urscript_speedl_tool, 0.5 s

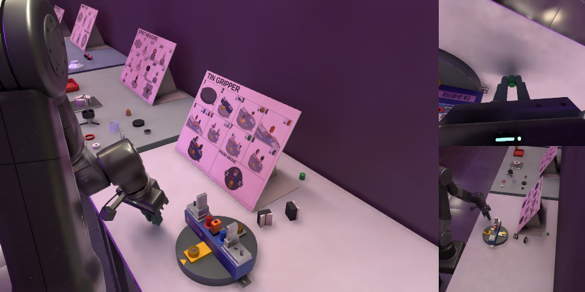R -165 580 612, 15 95 26, -87 0 49, 17. Base. Camera 613, 0 51 86, 100 0 0

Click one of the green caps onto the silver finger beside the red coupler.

speedl(in_tool([-0.095, -0.098, -0.130, 0.17, 0.01, 0.51]), a=5)
rq_move(255)
set_base([0.000, 0.000, 0.000])
